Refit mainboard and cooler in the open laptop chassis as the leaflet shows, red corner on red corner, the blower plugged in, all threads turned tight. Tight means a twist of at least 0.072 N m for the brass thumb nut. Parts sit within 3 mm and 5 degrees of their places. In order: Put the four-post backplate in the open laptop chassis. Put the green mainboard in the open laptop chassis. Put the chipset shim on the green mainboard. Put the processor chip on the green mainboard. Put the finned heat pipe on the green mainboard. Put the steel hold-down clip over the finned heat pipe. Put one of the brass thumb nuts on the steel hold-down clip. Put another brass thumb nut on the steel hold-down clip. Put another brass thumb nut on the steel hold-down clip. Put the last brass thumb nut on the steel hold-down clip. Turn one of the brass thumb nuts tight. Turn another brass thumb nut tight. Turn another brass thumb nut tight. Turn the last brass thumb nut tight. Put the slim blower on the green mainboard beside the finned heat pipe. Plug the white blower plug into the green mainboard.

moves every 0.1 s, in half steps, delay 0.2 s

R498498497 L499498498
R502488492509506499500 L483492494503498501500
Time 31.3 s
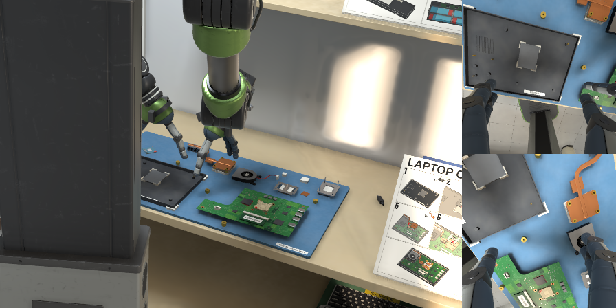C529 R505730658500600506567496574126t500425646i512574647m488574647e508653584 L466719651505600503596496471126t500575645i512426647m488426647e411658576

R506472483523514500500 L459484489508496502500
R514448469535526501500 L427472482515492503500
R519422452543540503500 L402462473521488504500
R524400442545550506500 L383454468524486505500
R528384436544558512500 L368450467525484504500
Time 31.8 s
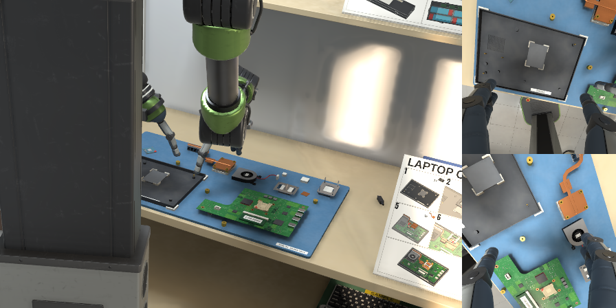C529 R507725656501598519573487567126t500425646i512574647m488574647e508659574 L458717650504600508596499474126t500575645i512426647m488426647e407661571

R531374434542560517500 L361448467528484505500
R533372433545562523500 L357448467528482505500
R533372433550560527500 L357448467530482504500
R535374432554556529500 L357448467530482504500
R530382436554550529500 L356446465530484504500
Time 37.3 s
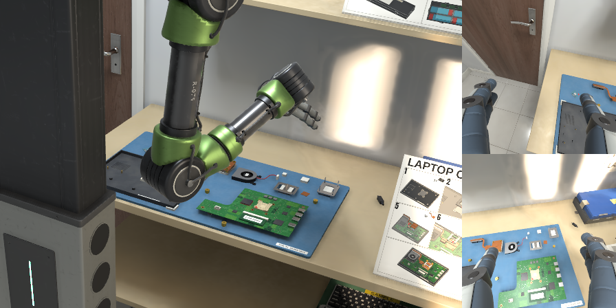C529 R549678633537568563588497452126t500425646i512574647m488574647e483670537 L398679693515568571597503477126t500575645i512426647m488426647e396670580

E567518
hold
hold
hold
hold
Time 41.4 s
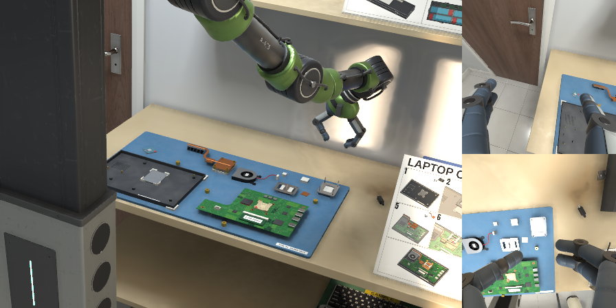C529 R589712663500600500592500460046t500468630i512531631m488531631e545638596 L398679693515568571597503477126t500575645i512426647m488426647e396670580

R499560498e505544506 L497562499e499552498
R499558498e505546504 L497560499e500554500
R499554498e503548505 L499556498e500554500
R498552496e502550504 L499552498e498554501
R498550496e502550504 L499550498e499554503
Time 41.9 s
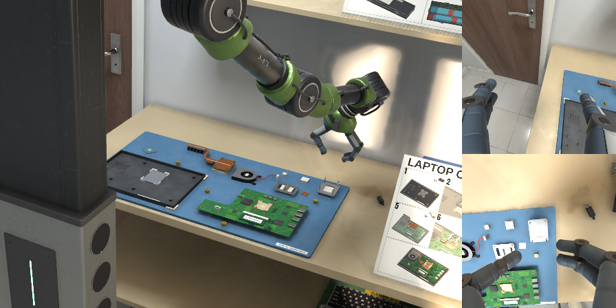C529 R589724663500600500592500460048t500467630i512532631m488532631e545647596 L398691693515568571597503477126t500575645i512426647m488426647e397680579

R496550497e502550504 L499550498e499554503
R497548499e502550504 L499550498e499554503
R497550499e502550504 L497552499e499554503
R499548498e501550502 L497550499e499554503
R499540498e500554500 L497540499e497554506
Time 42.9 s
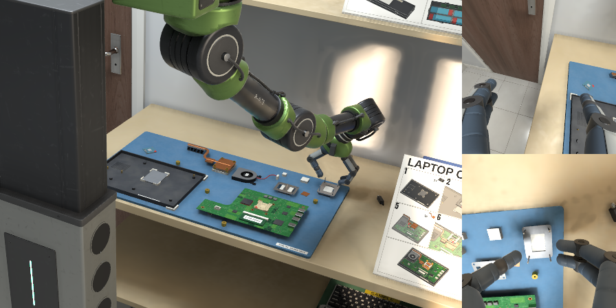C529 R589742663500600500592500460048t500467630i512532631m488532631e545668596 L398709693515568571597503477126t500575645i512426647m488426647e396700580

R497500499
hold
R497502499
R497516499500502500500 L497500499
R499532498
R500538500
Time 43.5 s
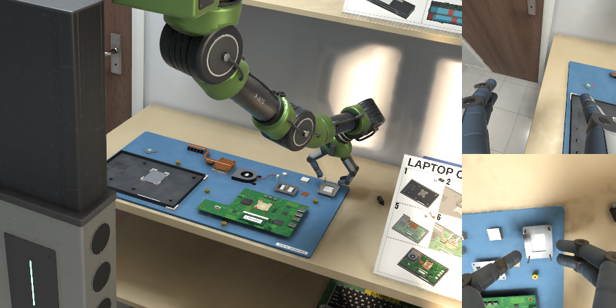C529 R589742663500600500592500460048t500467630i512532631m488532631e545668596 L398709693515568571597503477126t500575645i512426647m488426647e396700580

R499534498
R497522499
hold
R496502497499500498500
R498498496
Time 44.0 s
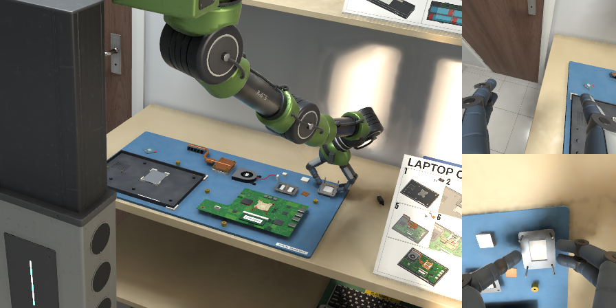C529 R589749663500600500591500459048t500467630i512532631m488532631e547664598 L398709693515568571597503477126t500575645i512426647m488426647e396700580

hold
Rt500501500
Rt500505500i500495500m500495500
hold
Rt500505500
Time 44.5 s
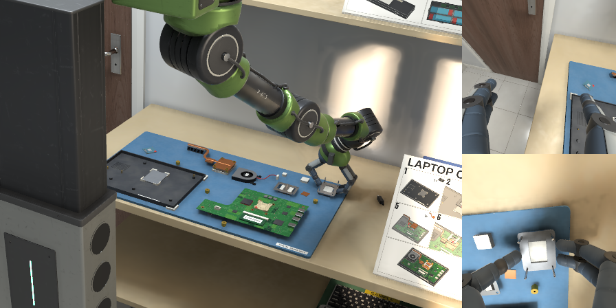C529 R589749663500600500591499459047t500467630i512532631m488532631e547664598 L398709693515568571597503477126t500575645i512426647m488426647e396700580

Rt500505500i500495500m500495500
Rt500501499i500499499m500499499
Rt500503498i500497498m500497498
Rt500504498i500496498m500496498
Rt500505498
R496496497
R496492497
R496490497
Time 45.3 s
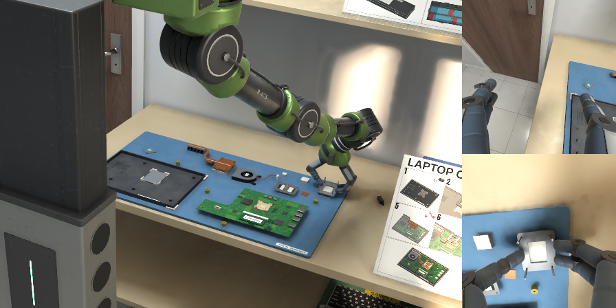C529 R589749663500600500591499459040t500471629i512528631m488528631e547664598 L398709693515568571597503477126t500575645i512426647m488426647e396700580

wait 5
R499496498
hold
R497496499
hold
hold
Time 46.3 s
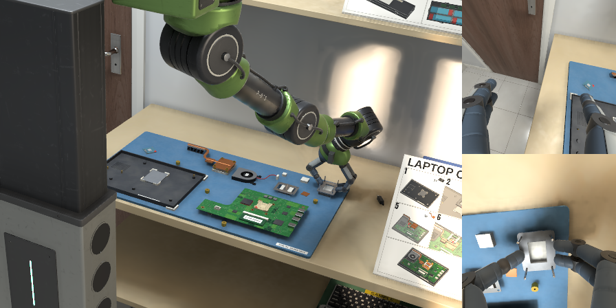C529 R589748663500600500591499459040t500471629i512528631m488528631e547665598 L398709693515568571597503477126t500575645i512426647m488426647e396700580

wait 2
R498492496 L499494498
R498478496e504476503 L499480498e499482503
R499460498e505456504 L499462498e499464503
R499440498e504444503 L499444498e499450503
R496430497e499448498 L496434497e498446505
R496432497e499448498 L496434497e498446505
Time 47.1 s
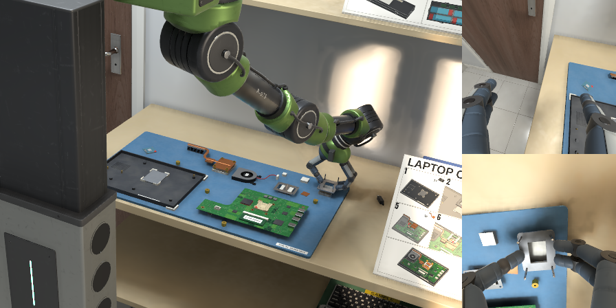C529 R589745663500600500591499459040t500471629i512528631m488528631e547663598 L398706693515568571597503477126t500575645i512426647m488426647e396698580

R496438497e501444502 L497440499e497446504
R497446499e505438504 L499448498e498446501
R497458499e509432509 L499460498e501446497
R499474498e508450507 L499476498e501464497
hold
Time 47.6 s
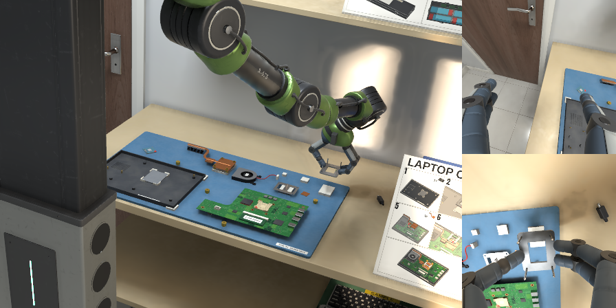C529 R589732663500600500591499459040t500471629i512528631m488528631e546652597 L398693693515568571597503477126t500575645i512426647m488426647e396687581

hold
hold
R496496497
R496496497
hold
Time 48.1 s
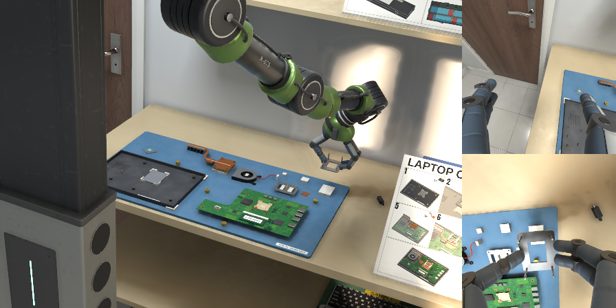C529 R589729663500600500591499459040t500471629i512528631m488528631e547646598 L398691693515568571597503477126t500575645i512426647m488426647e396682580

R488496499504500498500
R470494498508500494500
R449492497512500489500
R424490497519500485500
R402486497524500481500
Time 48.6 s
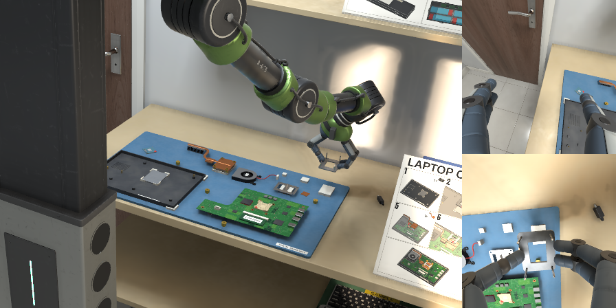C529 R587729663502600502591499459040t500471629i512528631m488528631e544650596 L398690693515568571597503477126t500575645i512426647m488426647e396682580

R379484498530500480500
R361484498533500481500
R349486500533498485500
R344488500531498491500
R343492501528498497500
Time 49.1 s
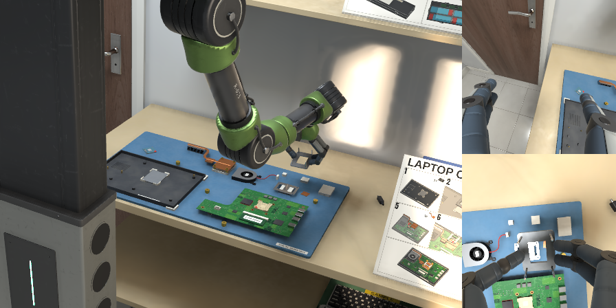C529 R564727664516597521591494458040t500471629i512528631m488528631e521672579 L398690693515568571597503477126t500575645i512426647m488426647e396682580

R343498501522498502500
R343504501517498507500
R344510500511496512500
R345514502507496517500
R345520502499496519500
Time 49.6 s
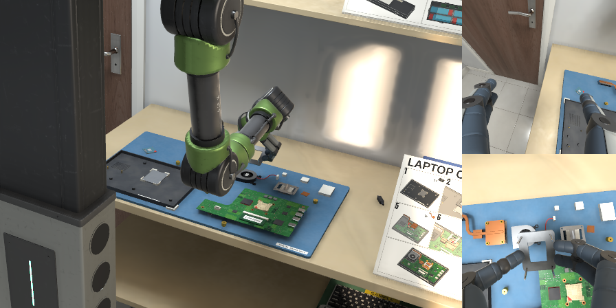C529 R531726665517592537591500459039t500471629i512528631m488528631e502681561 L398690693515568571597503477126t500575645i512426647m488426647e396682580

R348526503492496520500
R349530504485496519500
R349534504478498518500
R349538504471498513500
R350540506464500510500
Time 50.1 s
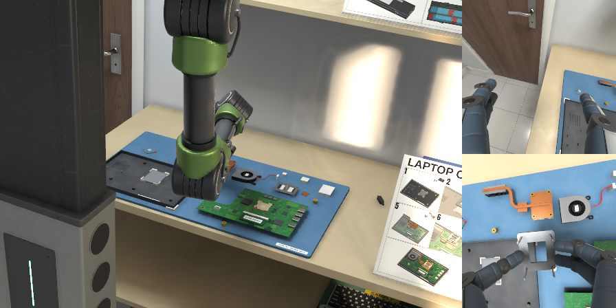C529 R499731666504594533591510461039t500471629i512528631m488528631e496682556 L398690693515568571597503477126t500575645i512426647m488426647e396682580

R352542505459500503500
R366542507459500499500
R400546503468500499500
R437544501479500499500
R472530499489500501500
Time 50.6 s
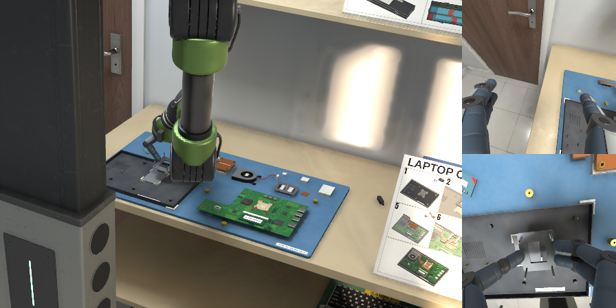C529 R468741667500600506591502459039t500471629i512528631m488528631e492680569 L398691693515568571597503477126t500575645i512426647m488426647e396682580

hold
hold
R501498497
hold
hold
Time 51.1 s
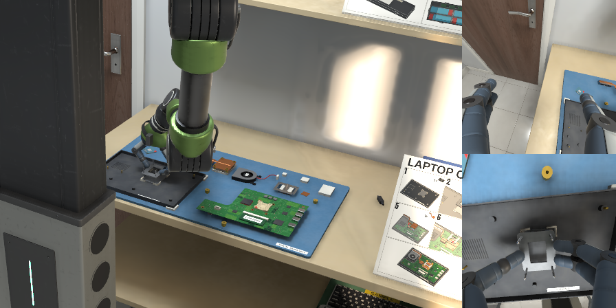C529 R462746667500600499591500459039t500471629i512528631m488528631e490678576 L398690693515568571597503477126t500575645i512426647m488426647e396682580

hold
hold
R504500498
hold
hold
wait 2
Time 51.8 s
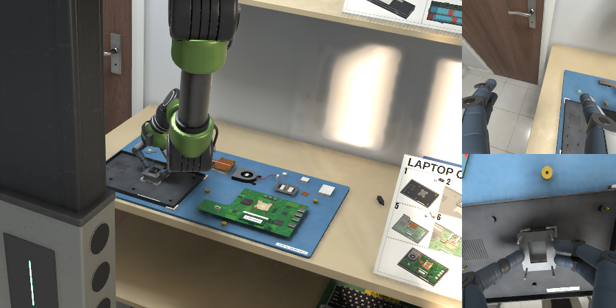C529 R463746667500600499591500459039t500471629i512528631m488528631e490678576 L398691693515568571597503477126t500575645i512426647m488426647e396682580

R501500497
R502504495
R501508493
R503510492500498500500
R501510493
R502510495
R501510497
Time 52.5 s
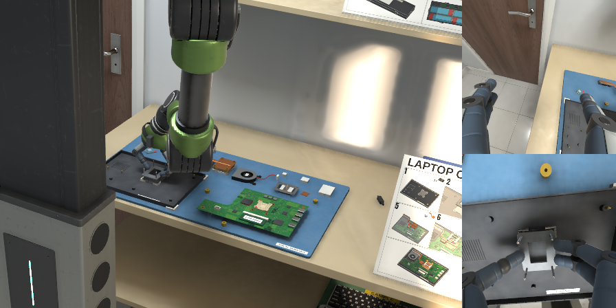C529 R463747667500600499591500459039t500471629i512528631m488528631e490678575 L398691693515568571597503477126t500575645i512426647m488426647e396682580

R501510497
R501508497
R501508497
R501508497
R501498497
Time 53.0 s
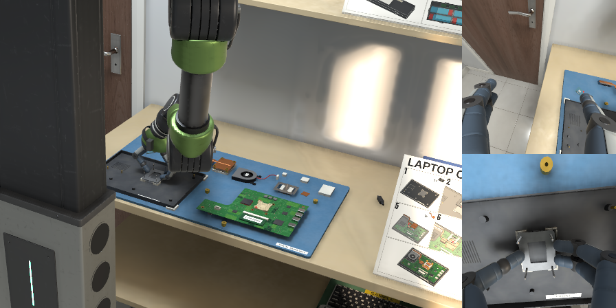C529 R463749667500600499591500460039t500472629i512528631m488528631e490678576 L398691693515568571597503477126t500575645i512426647m488426647e396682580

hold
hold
hold
hold
hold
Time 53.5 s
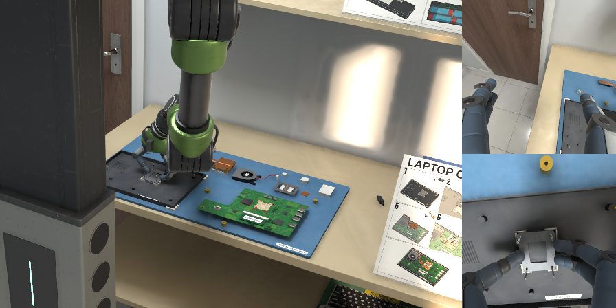C529 R463750667500600499592500460040t500471629i512528631m488528631e490678576 L398691694515568571597503477126t500575645i512426647m488426647e396682580

Rt500504499i500497499m500497499
Rt500501500i500499500m500499500
Rt500499500i500501500m500501500
Rt500497500i500503500m500503500
Rt500496500i500504500m500504500
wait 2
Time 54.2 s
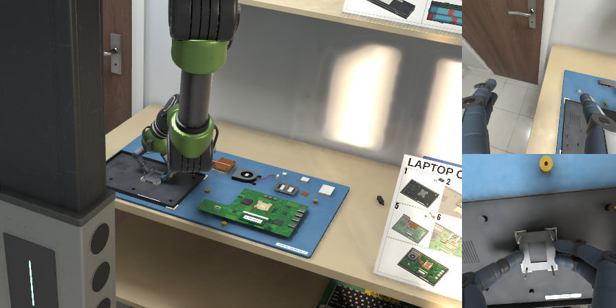C529 R463750667500600499592500460043t500470629i512530631m488530631e490678576 L398691693515568571597503477126t500575645i512426647m488426647e396682580

Rt500499500
R501492497503500501500
R508470494510500502500
R522446486522500504500
R558430468554500508500
R592426447582500509500
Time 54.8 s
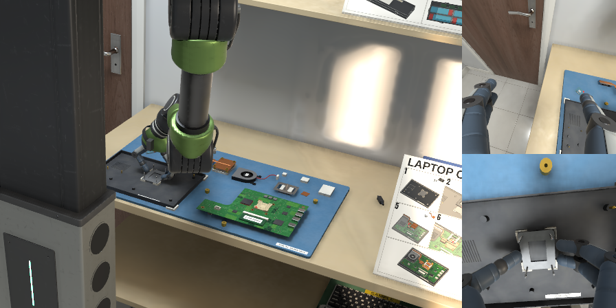C529 R463748666500600501592501460047t500467629i512532631m488532631e490678574 L398691694515568571597502477126t500575645i512426647m488426647e396682580

R621430430594500503500
R638438423591504493500
R645454424573506480500
R649470427550510470500
R649486431519512463500
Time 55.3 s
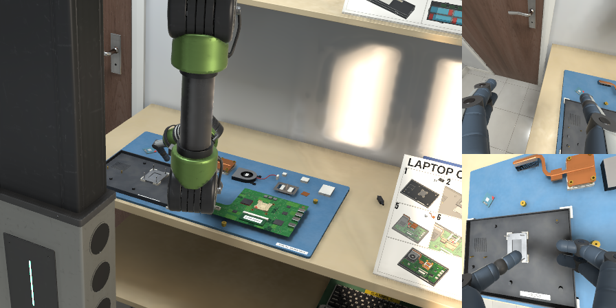C529 R481734658496587550591523466048t500467629i512532631m488532631e493682538 L398690693515568571597502477126t500575645i512426647m488426647e396682580

R648502434490514463500
R649516436458514472500
R650530438434512485500
R648538441415508506500
R639542446407506521500
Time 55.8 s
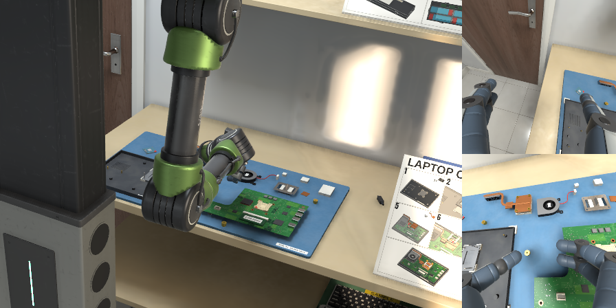C529 R512731643518579559593506463048t500467629i512532631m488532631e485680525 L398690693515568571597502477126t500575645i512426647m488426647e396682580

R613536457415506528500
R583526468434504525500
R546512480459502517500
hold
hold
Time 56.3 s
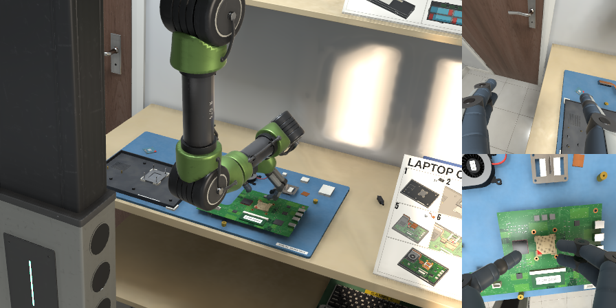C529 R538740632509599507591495460048t500467629i512532631m488532631e498682552 L398691694515568571597503477126t500575645i512426647m488426647e396682580

hold
hold
hold
hold
Rt500505500i500495500m500495500
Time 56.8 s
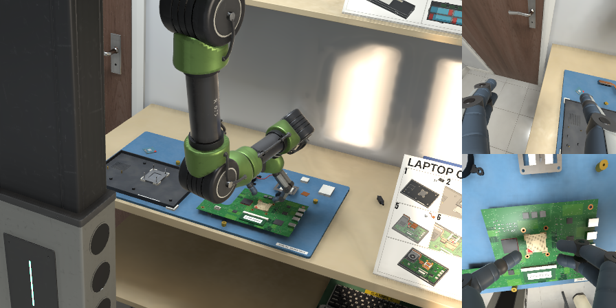C529 R540740631505600498591495460048t500467629i512532631m488532631e502682556 L398690693515568571597503477126t500575645i512426647m488426647e396682580

R501504497
R500508496t500505500i500495500m500495500
R500512496t500501500i500499500m500499500
R499514498t500504499i500497499m500497499
R499514498498502501500t500501500i500499500m500499500
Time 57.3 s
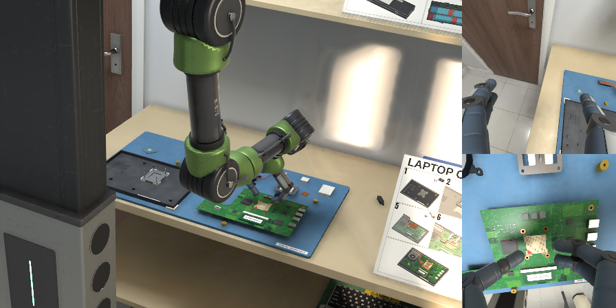C529 R541741631505600498591495460039t500472629i512528631m488528631e502682556 L398690693515568571597503477126t500575645i512426647m488426647e396682580

R500512500t500503499i500497499m500497499
R499512498t500500501i500499500m500499500
R499512498
R499512498t500499501
R499510498
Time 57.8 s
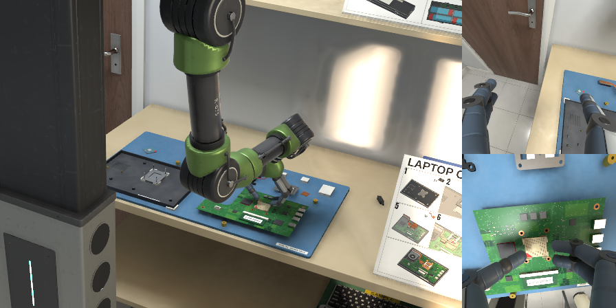C529 R541744631505600497591495459034t500474629i512525630m488525630e502682556 L398690693515568571597503477126t500575645i512426647m488426647e396682580

R501508497
R501508497
R499506498
R499506498
R499506498
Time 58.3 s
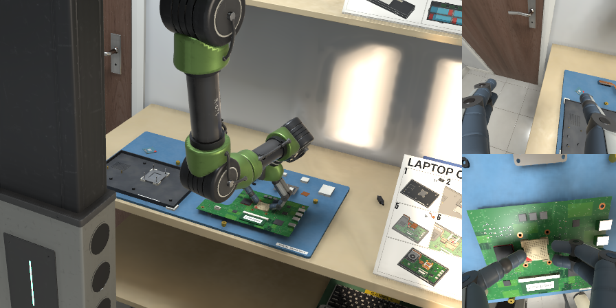C529 R541746630505600497591495459034t500474630i512525630m488525630e502682557 L398690693515568571597503477126t500575645i512426647m488426647e396682580

R499506498
R499506498
R499498498
hold
hold
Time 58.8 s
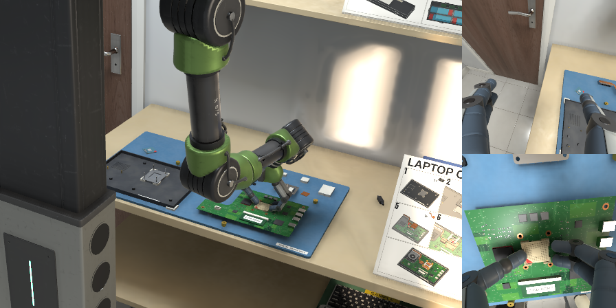C529 R541747631505600498591495459034t500475629i512525630m488525630e502682557 L398690693515568571597503477126t500575645i512426647m488426647e396682580

Rt500499500
hold
Rt500499500
Rt500505500i500492500m500492500
Rt500508500i500493500m500493500
Rt500503499i500498500m500498500
Rt500507497i500496498m500496498
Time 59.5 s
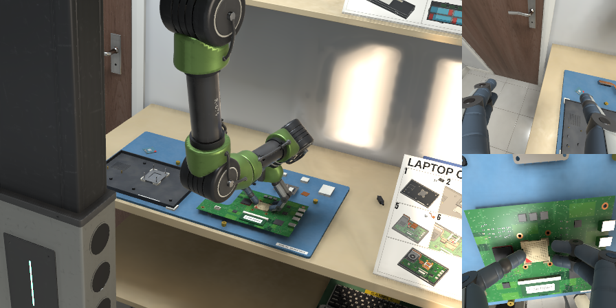C529 R541747630505600497591495459033t500474629i512524630m488524630e502682557 L398690693515568571597503477126t500575645i512426647m488426647e396682580

Rt500510494i500493496m500493496
Rt500511495
Ri500492497m500492497
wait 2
R490476503
R476454510
R445442524
R415448535
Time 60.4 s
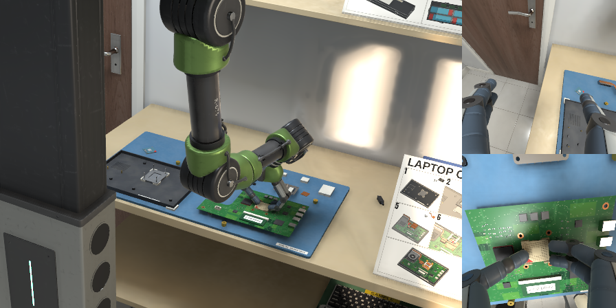C529 R540747631505600497591495459027t500478629i512521630m488521631e502682556 L398690693515568571597503477126t500575645i512426647m488426647e396682580

R393458545
R384466549
R381472553503500501500
R381480553
R381486553
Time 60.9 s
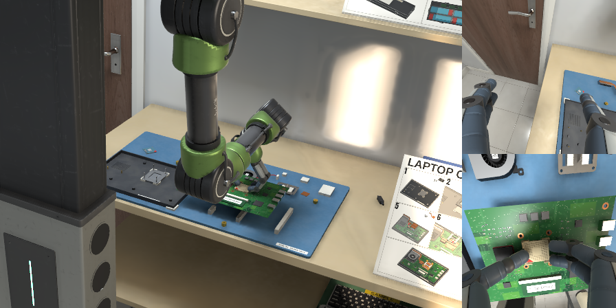C529 R524737638505600497591494459027t500478629i512522631m488521631e499682555 L398690693515568571597503477126t500575645i512426647m488426647e396682580

R381492553503500501500
R378498552
R378504552
R380510551
R383516552
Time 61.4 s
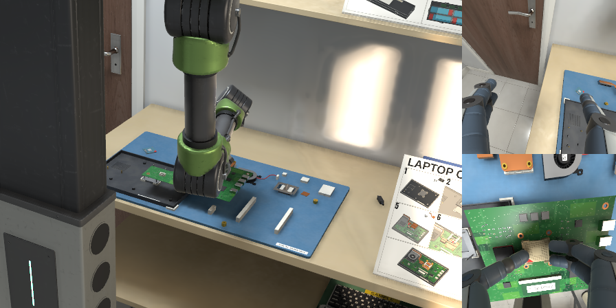C529 R499734650505600499591494459027t500478629i512522631m488522631e496682559 L398690693515568571597503477126t500575645i512426647m488426647e396682580

R383522552499500503500
R386526550t500510495m500491495
R401528545498500501500
R423526533498500501500
R452518520
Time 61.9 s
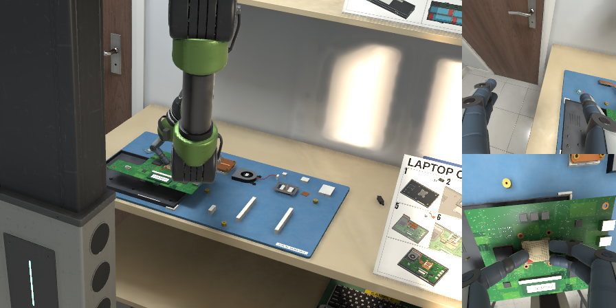C529 R474738662505600498591495459027t500478629i512522631m488521631e492680570 L398691693515568571597503477126t500575645i512426647m488426647e396682580

hold
hold
hold
hold
hold
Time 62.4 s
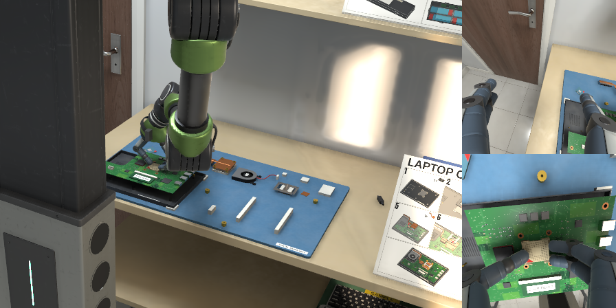C529 R463742667505600497591494459027t500478629i512521631m488521631e489678576 L398691694515568571597502477126t500575645i512426647m488426647e396682580

R501500497498500501500
R500502496497498499500
R500506496
R500508496
R501510497
